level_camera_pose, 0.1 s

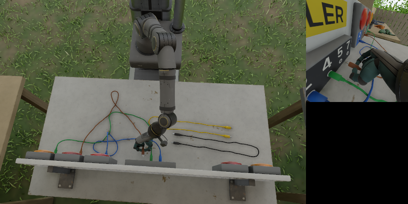R -85 1054 135, -4 83 -56, -100 0 7, 3, tips 15 27 90, 16 47 91, 5 38 53. Base. Camera 1120, -3 94 34, 100 4 0
R479764284496583444400500507003t500500500i500500500m500500500 B500500500

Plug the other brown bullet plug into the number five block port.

R479764284496583444400500506000t501507497i501493496
